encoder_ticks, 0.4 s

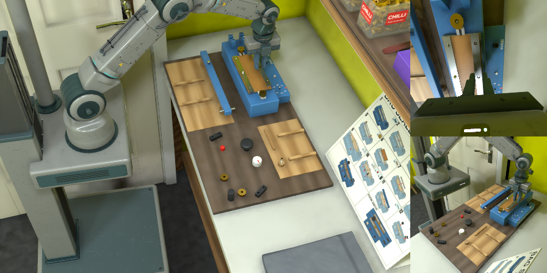R joints -13 44 6 78 -5 58 104, 642 178 111, 0 0 -100, 99 10 0, 16. Torso joints 468. Camera 217 -1179 1383, 11 64 -76, 98 -17 0
1897,2548,2116,2933,1991,2713,3237,16,468

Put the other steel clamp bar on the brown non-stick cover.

1897,2551,2116,2937,1991,2706,3234,0,468
